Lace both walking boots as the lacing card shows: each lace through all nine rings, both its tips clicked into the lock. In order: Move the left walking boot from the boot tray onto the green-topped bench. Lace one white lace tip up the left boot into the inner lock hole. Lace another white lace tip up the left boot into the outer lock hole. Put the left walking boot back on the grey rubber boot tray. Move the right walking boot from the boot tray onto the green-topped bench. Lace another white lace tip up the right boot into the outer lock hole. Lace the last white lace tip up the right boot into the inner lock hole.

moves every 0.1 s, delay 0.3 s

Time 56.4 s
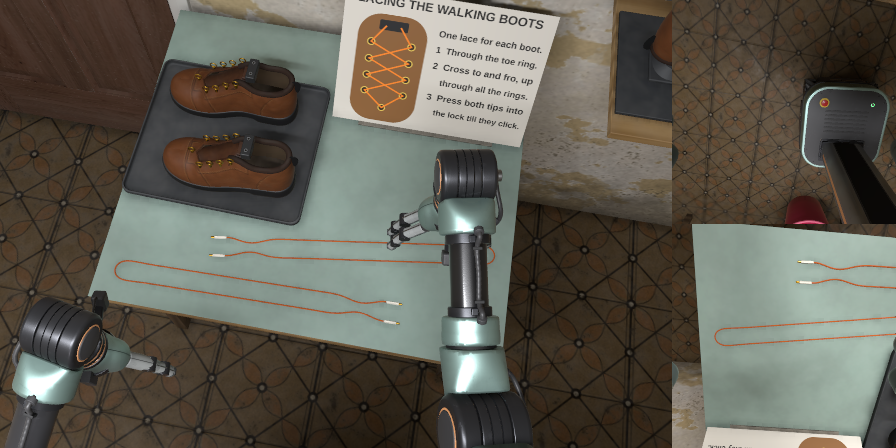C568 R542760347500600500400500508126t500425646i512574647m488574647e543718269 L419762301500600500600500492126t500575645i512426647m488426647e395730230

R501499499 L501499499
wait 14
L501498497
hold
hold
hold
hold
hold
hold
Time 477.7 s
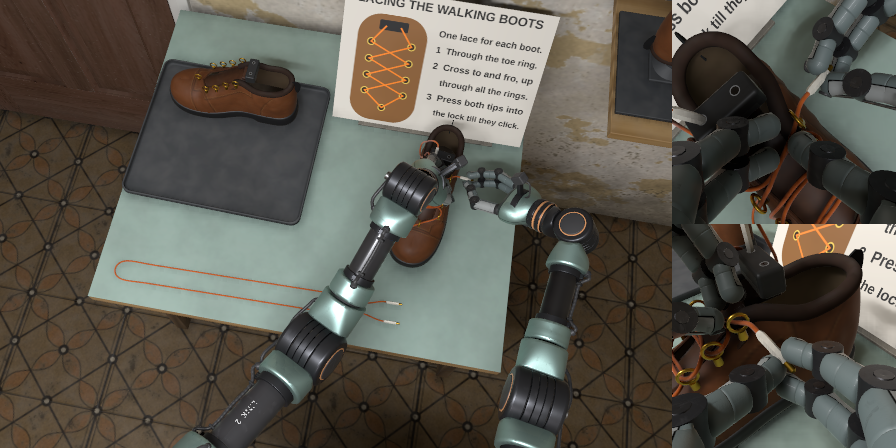C568 R571817397435543563572507569000t500493645i512507647m488501645e579789286 L555810397538581545545526414004t500511645i512490646m488490646e490795311

R498483492491507500500 L493486495504510497500t500515500i500485500m500485500
R493482490483511501500 L496488499506517496500
R491481490477513502500 L498490502509523494500
R491485491477513502500 L500492504510526493500
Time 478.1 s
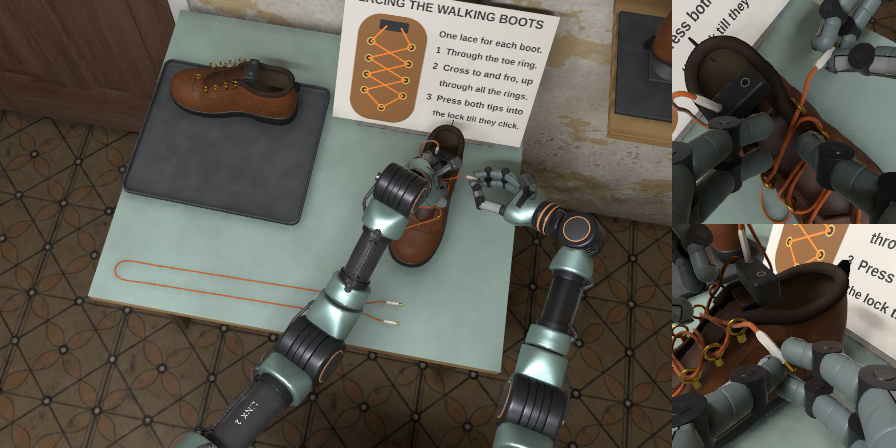C568 R573812395439545565576508565000t500493645i512507647m488501645e579798283 L552805394543579544538528412025t500522645i512480646m488480646e488799311

R493487493480511501500 L501492504510528493500
R495492495487507501500 L502491505510528493500
R497494497493504501500 L503492504511527492500
L504495503509522493500
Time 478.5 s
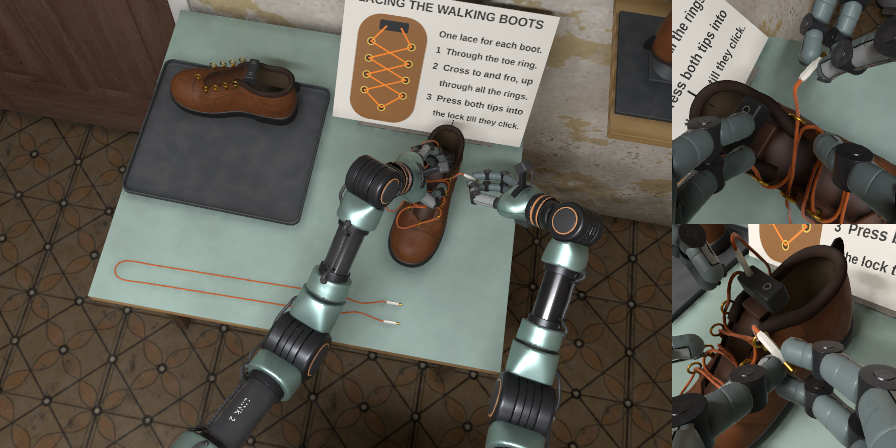C568 R571807392448562559585528545000t500493645i512507647m488501645e576795286 L552801396564569534509538408036t500527645i512474646m488475646e481801315

R499498498499500500500 L507498502507517495500
L510502500504510497500
L513505499
R500499498 L513506498500501500500
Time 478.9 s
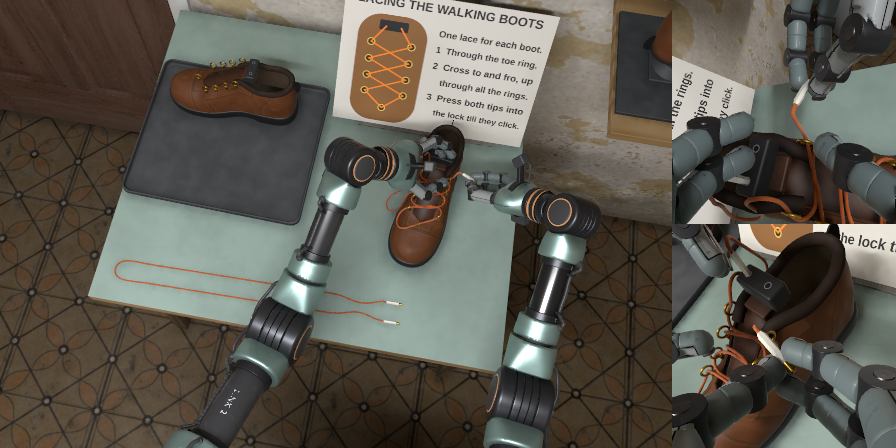C568 R570806391450566556586532540000t500493645i512507647m488501645e575793287 L555799397579558519484549414036t500527645i512474646m488474646e476796321

L513506498
L509505498
L505503498
L502501499
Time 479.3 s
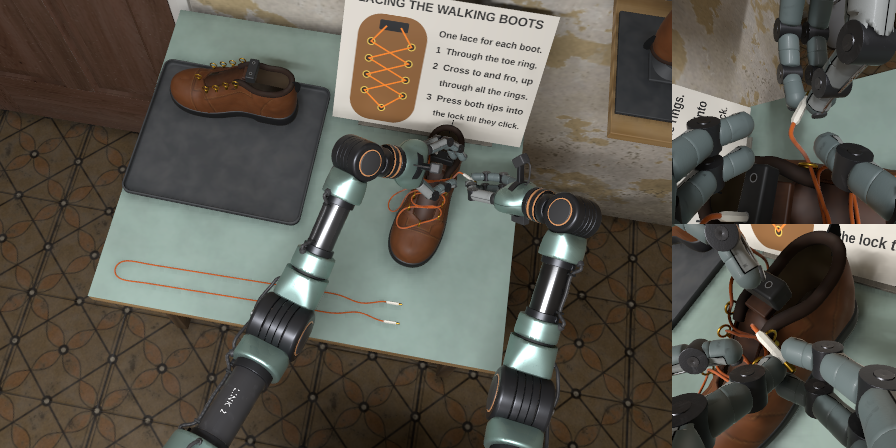C568 R570805391450566556586532540000t500493645i512507647m488501645e575793287 L561802397580557516481550416036t500527645i512474646m488474646e477793321

hold
hold
hold
L499499497500501500500t500492500i500508500m500508500
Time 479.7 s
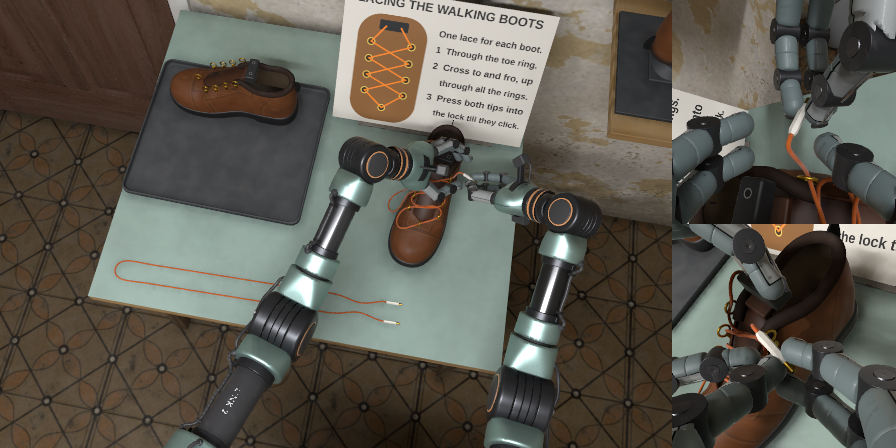C568 R570805391449566556586532540000t500493645i512507647m488501645e575793287 L562803397580557516481550416036t500527645i512474646m488474646e478793320

Lt500499500i500501500m500501500
L498499497500502499500t500496499i500504499m500503499
Lt500496500i500505500m500504500
Lt500496500i500504500m500504500
L499499498500501500500t500497501i500504501m500503501
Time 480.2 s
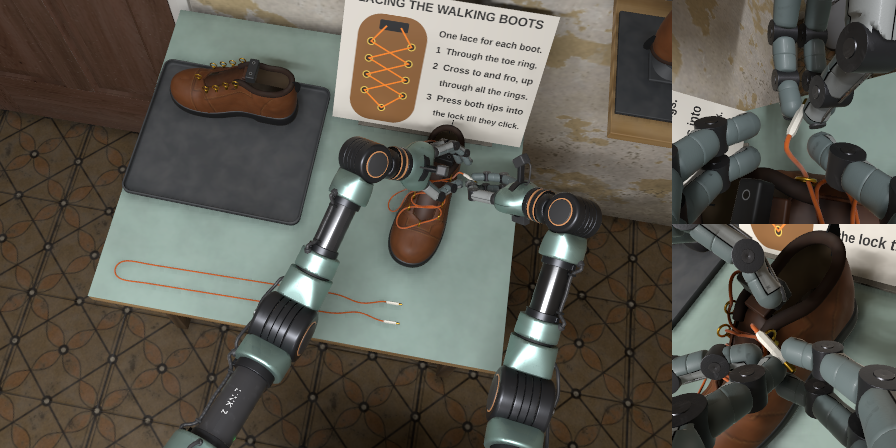C568 R570806391449566556586532540000t500493645i512507647m488501645e575793287 L562803396581557515480550416029t500524645i512477646m488478646e478792321

Lt500496500i500504500m500504500
L499498498t500496500i500505500m500504500
Lt500495500i500505500m500505500
Lt500496500i500505500m500504500
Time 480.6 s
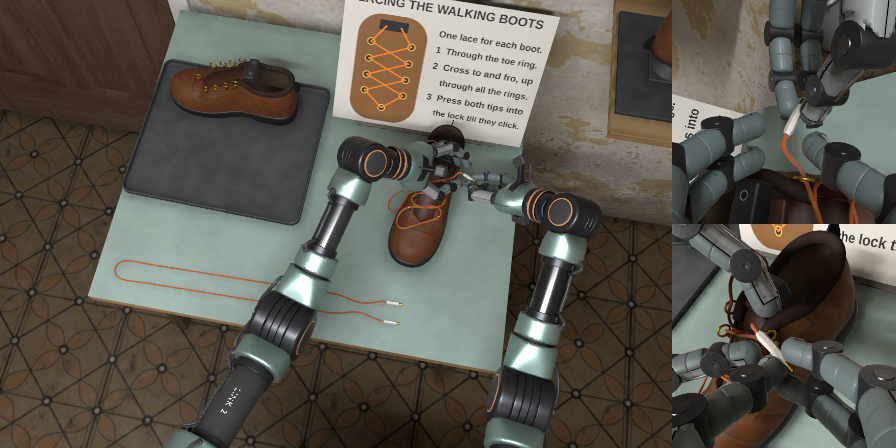C568 R570805391450566556586532540000t500493645i512507647m488501645e575793287 L562803396581557513479550416020t500519645i512482647m488482647e478792321

Lt500496500i500505500m500504500
Lt500496500i500505500m500505500
Lt500496500i500505500
Lt500496500i500505500m500505500
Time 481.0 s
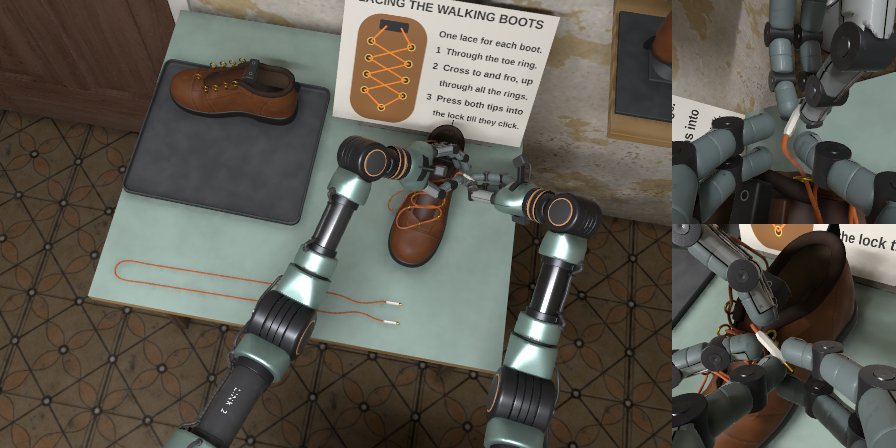C568 R570805391450566556586532540000t500493645i512507647m488501645e575793287 L562803396581557513479550416009t500513645i512488647m488487646e478792321

Lt500496500i500505500m500505500
Rt500505498i500495498m500498499 Lt500496500i500505500m500505500
Rt500502499i500498499m500499499 Lt500501500i500501500m500505500
Rt500499500i500501500m500501500 Lt500501500m500505500
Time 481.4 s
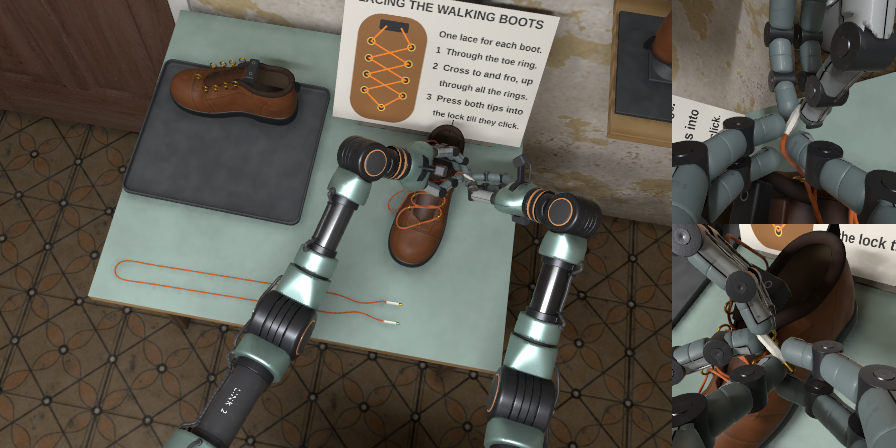C568 R570805391450566556586532540000t500493645i512507647m488501645e575793287 L562803396581557513479550416000t500509645i512493647m488492647e478792321

Rt500498500i500502500m500502500 Lt500498499i500503499
Rt500496500i500503500m500504500 Lt500494498i500505498m500502498
Rt500495500i500504500m500505500 Lt500491496i500507497m500504497
Rt500495500m500507501 Lt500490496i500508497m500505497
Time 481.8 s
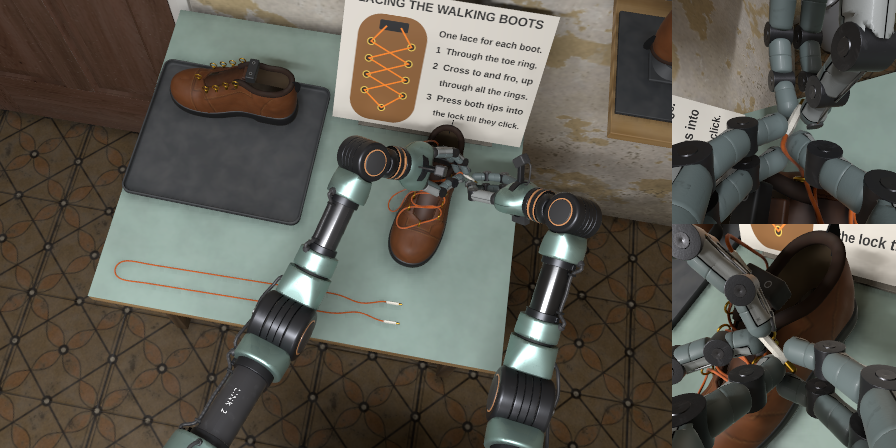C568 R570805391449566556586532540000t500491645i512509647m488503645e575793287 L562803396581557513479550416000t500510646i512494647m488496647e478792321

Rt500498500m500506501 Lt500492497i500507497m500505498
Rm500505501 Lt500494498i500505498m500503499
R501499497
R504498495 L499498498499500499500
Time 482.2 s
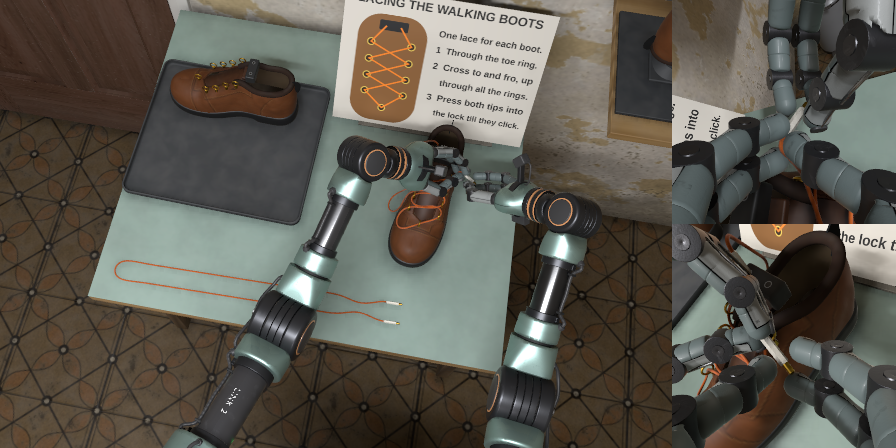C568 R570805391449566556586532540007t500487645i512512647m488508645e575793287 L562803396581557513479550416000t500508645i512495647m488496646e478792321

R508498493500500498500 L498496498496498498500
R511497491500499496500 L497493498491497496500
R510497491500498491500 L496489496486496494500
R509496492499498485500 L495487496482494492500
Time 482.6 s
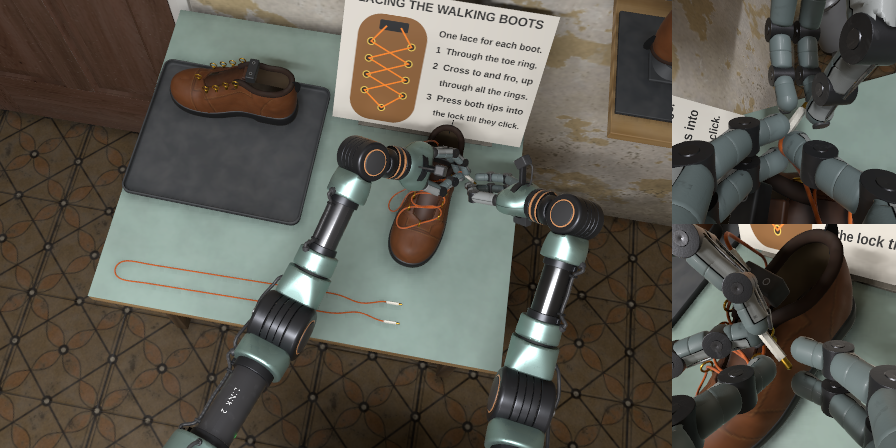C568 R571805390450566556586531540009t500487645i512513647m488512646e575793286 L562803396581557513479549415000t500507645i512495647m488496647e478792321

R506496493499497481500 L495486496479493490500
R506496493499497480500 L495485496478493490500
R506496494498497481500 L495485495478494490500
R504497495498498484500 L496485495478494490500m500504498
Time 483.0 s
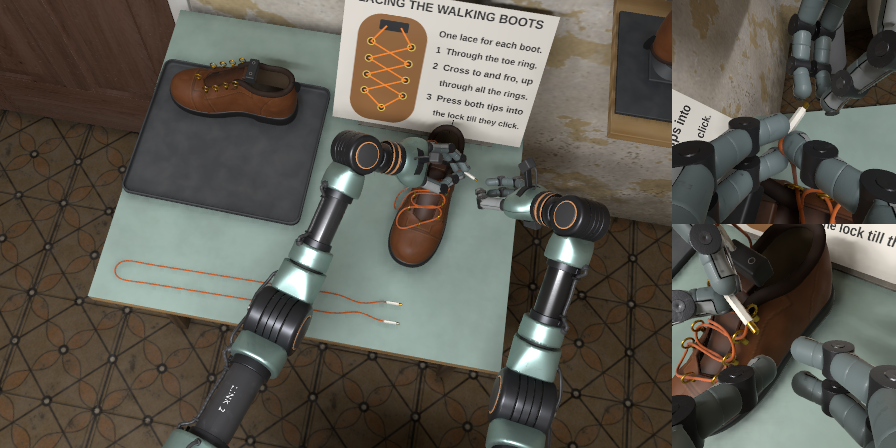C568 R576805387462575553589515543009t500487645i512513647m488512646e575793287 L561798395586551506491527404000t500507645i512495647m488496647e475789323

R502497496499498489500 L495486495478493490500
R501499497500499495500 L495485495479493490500
L496485494482493488500
L497483494485493485500i500506498
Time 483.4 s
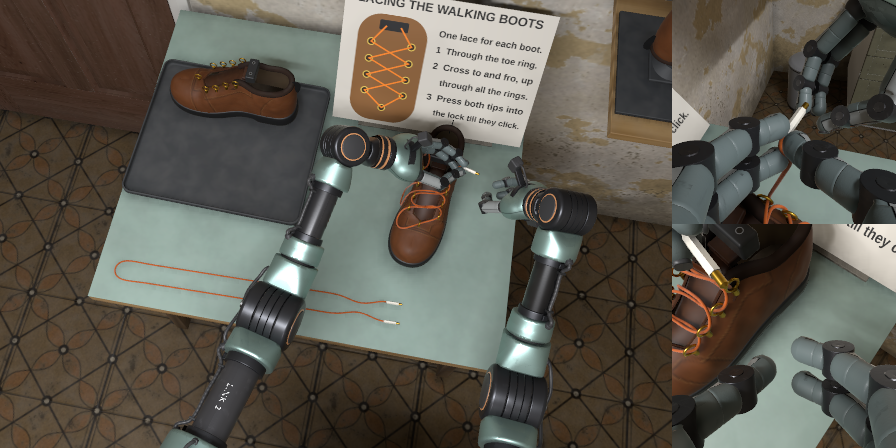C568 R578804385478584550589497546009t500487645i512513647m488512646e571792288 L559792394592540500502495400000t500507645i512495647m488496647e473789324

L499481494492492481500
L500478493498491477500
L502477492503490474500
L502475491505489473500
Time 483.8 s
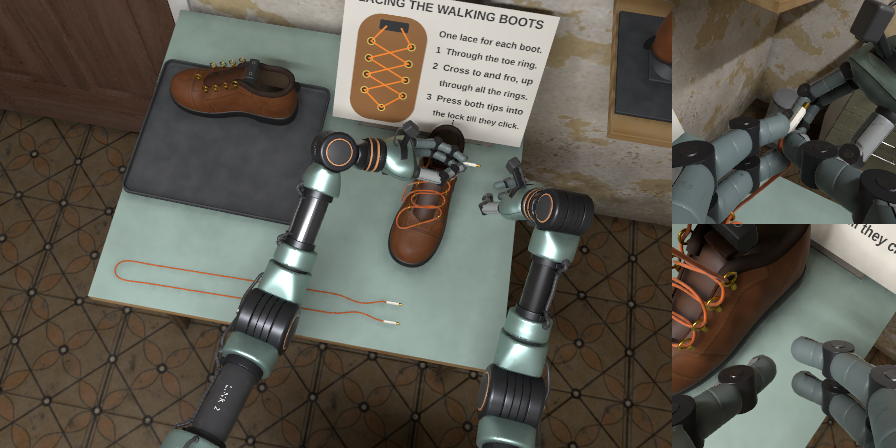C568 R579804385479584550589495546009t500487645i512513647m488512646e571792288 L558785393598522503509472404000t500507645i512495647m488496647e471799322

L502472492506489474500
L502468492505490477500
L502461491503492481500
L502454490502494485500
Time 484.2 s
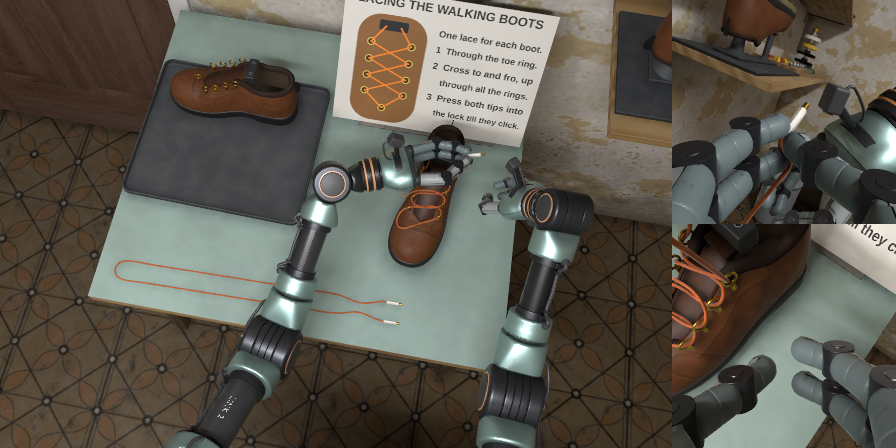C568 R579804385478584550589495546009t500487645i512513647m488512646e571792288 L559774390597485517513471405000t500507645i512495647m488496646e472815314

L502450490501496489500
L501451490501496491500
L501458491500497492500
L500468493500498494500
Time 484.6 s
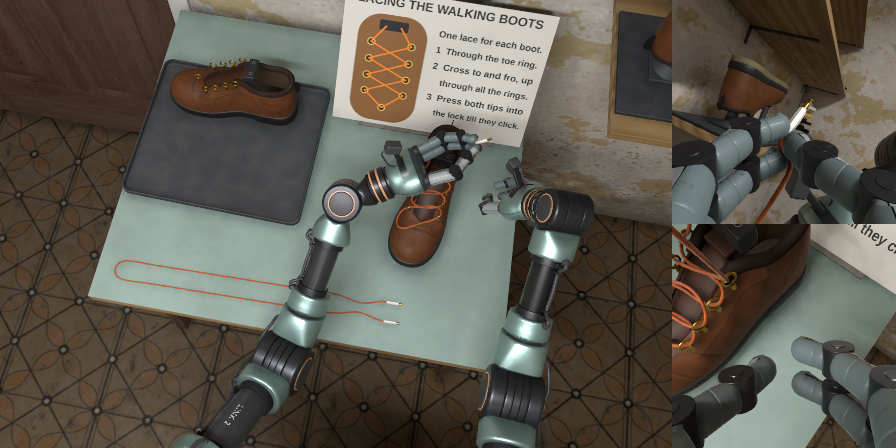C568 R579804385478584550589495546009t500487645i512513647m488512646e571792288 L559756387590464526515470406000t500507645i512495647m488496646e477817310

L500481495500499497500
L499491497
hold
hold
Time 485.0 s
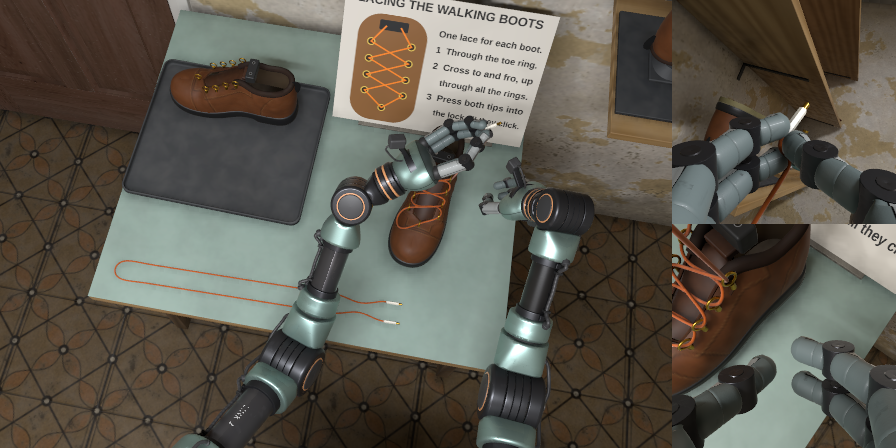C568 R579804385478584550589495546009t500487645i512513647m488512646e571792288 L560743385586457529515468406000t500507645i512495647m488496646e480814309

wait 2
B500496500
B501486500
B502475500
R503500498500500500500 B502473500
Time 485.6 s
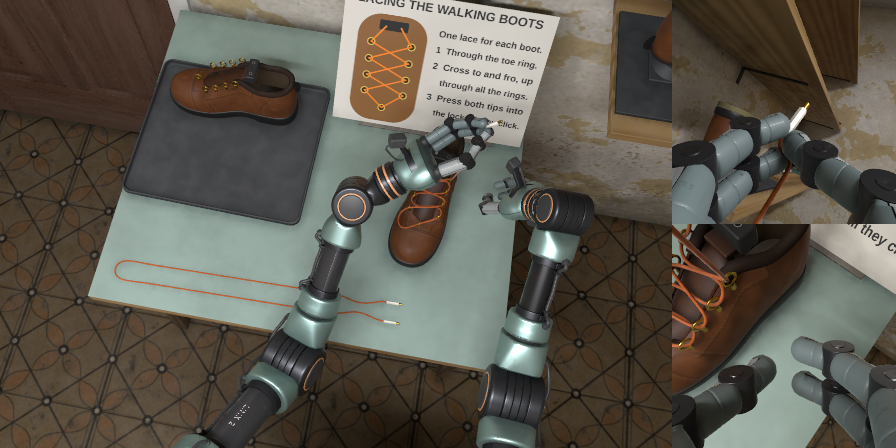C568 R579804385479584550589495546009t500487645i512513647m488512646e571792288 L559742385585456529515468406000t500507645i512495647m488496646e481813309

B501483500
L499497498
hold
hold
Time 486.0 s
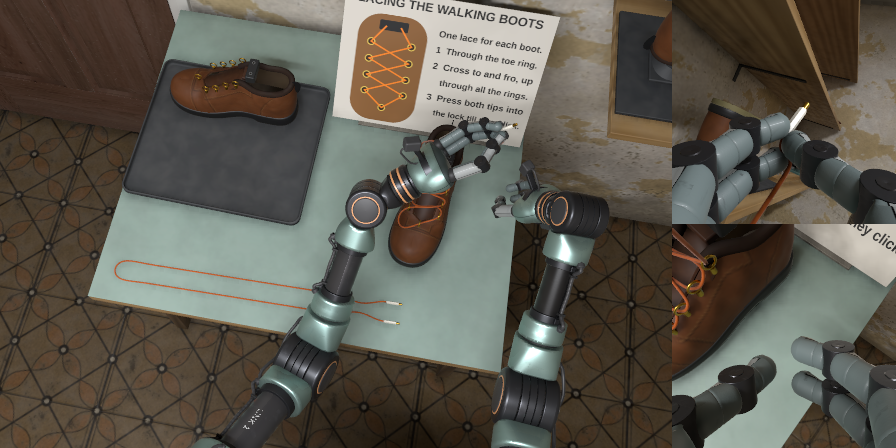C568 R589804382479584550589496546009t500487645i512513647m488512646e580792285 L569742382585457529515468406000t500507645i512495647m488496646e490813307

hold
hold
hold
hold
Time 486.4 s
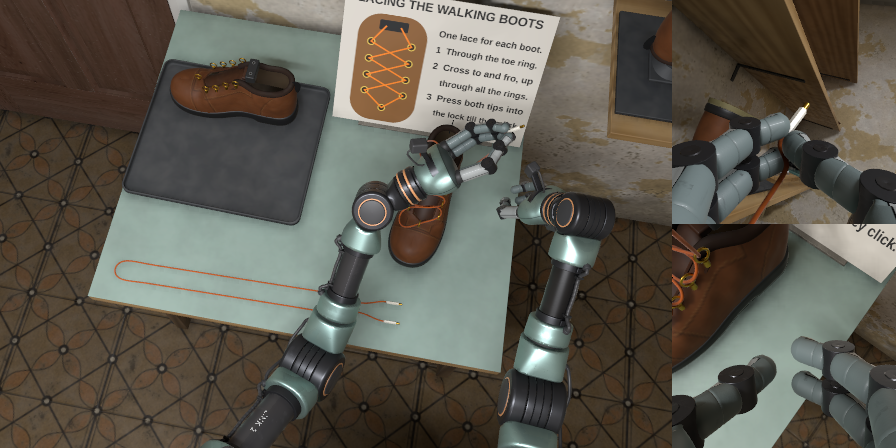C568 R587804382479584550589495546009t500487645i512513647m488512646e580792286 L567742382585456529515468407000t500507645i512495647m488496646e490813307

hold
hold
hold
L500502506502497502500
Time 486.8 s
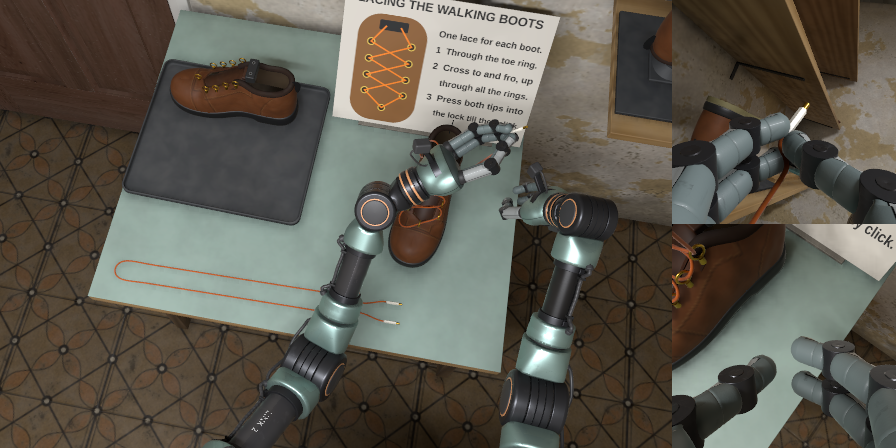C568 R588804382479584550589495546009t500487645i512513647m488512646e580792285 L569742382585456529515468406000t500507645i512495647m488496646e490813307

L499506515505494504500
L499512529510490507500
L499517540513486510500
L500520546515484513500
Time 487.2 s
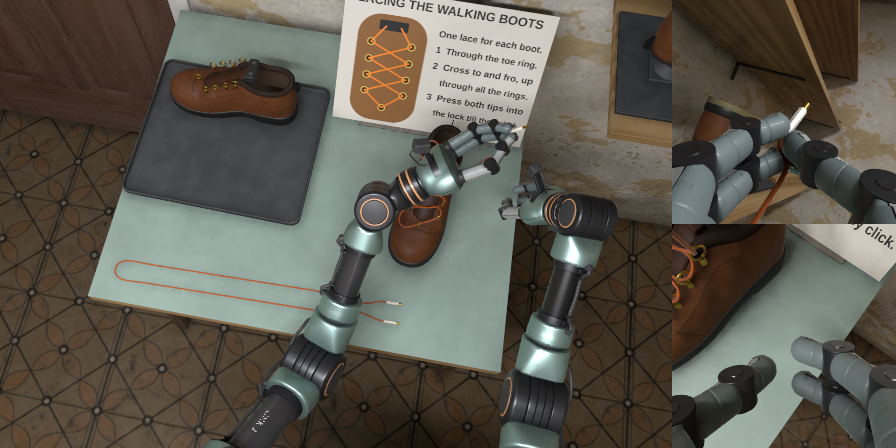C568 R588804382479584550589495546009t500487645i512513647m488512646e580792285 L569742383585457530517469406000t500507645i512495647m488496646e490813307

L500522546516484515500
L499524538516487518500
L499526527515491523500
L499528516513495529500
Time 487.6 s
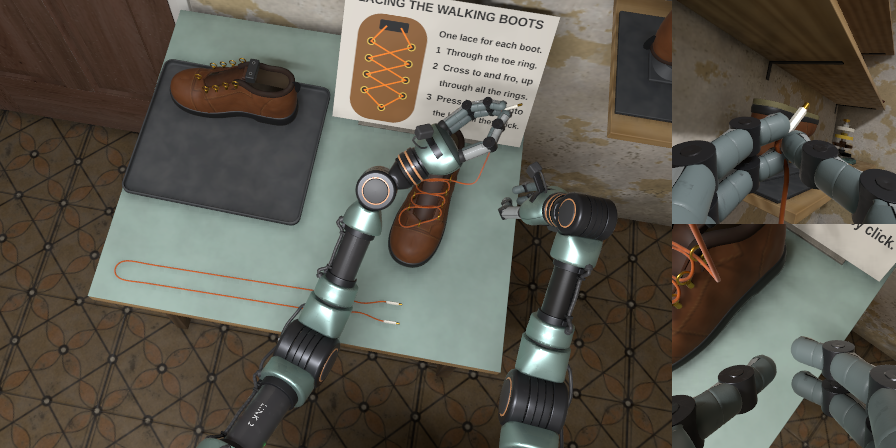C568 R588804382479584550589495546009t500487645i512513647m488512646e580792285 L570750401584463539539493408000t500507645i512495647m488496646e486803315

L499531509511498533500
L499532505510499534500
L499531504510500535500
L499529502511501535500
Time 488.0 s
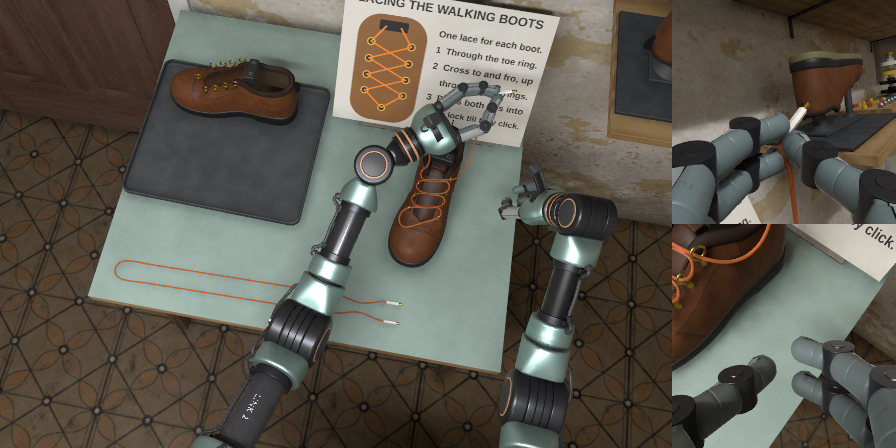C568 R588804382479584550589495546009t500487645i512513647m488512646e580792285 L570762412589483541545528415000t500507645i512495647m488496646e484794319

L499526501511501534500
L497518498513502533500
L495509496514504532500
R498498500502498502500 L492504494515506533500
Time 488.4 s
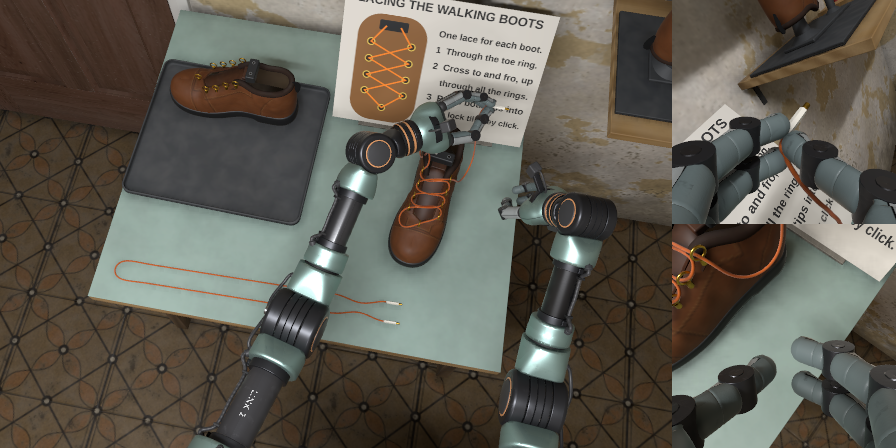C568 R588804382479584550589495546009t500487645i512513647m488512646e580792285 L570777414589520541522560423000t500507645i512495647m488496646e484785321

R495498503506496504500 L492501492515507532500
R490498507511492508500 L492499491515508532500
R486497510515488512500 L492499491515508531500
R484496513518486514500 L492499491516507531500
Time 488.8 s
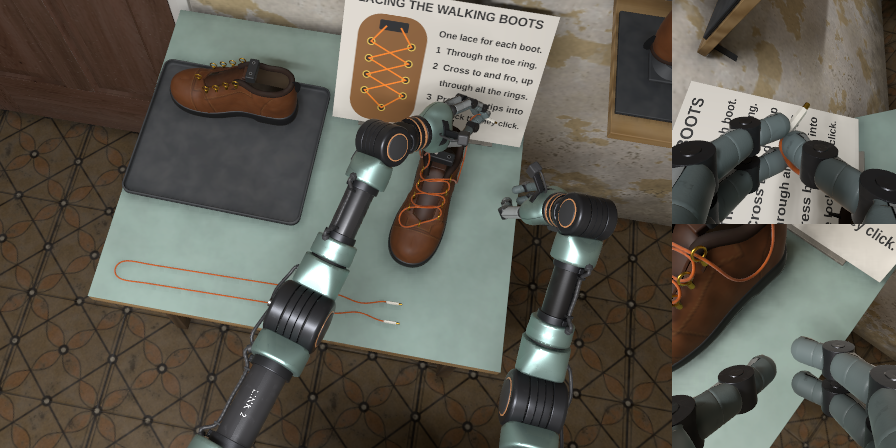C568 R587804383477583551588496547009t500487645i512513647m488512646e580793285 L568782414576548544486578439000t500507645i512495647m488496646e487774320

R483496515520485516500 L492501491516507531500
R481496516521484516500 L492501492515507531500
R482497514520485515500 L491502492514507529500
R484497512516488513500 L492505491513505525500
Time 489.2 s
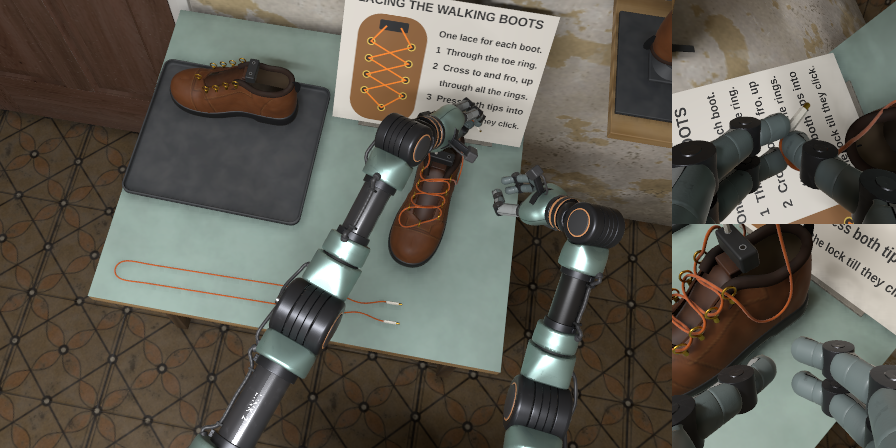C568 R582803387459568561581497559009t500487645i512513647m488512646e583797283 L565782412559564549451577460000t500507645i512495647m488496646e490768318

R489497509512491510500 L492510491510503518500
R494497504507495505500 L492515491506501510500
R497498500503498502500 L492517492504499504500
L493517493502498502500
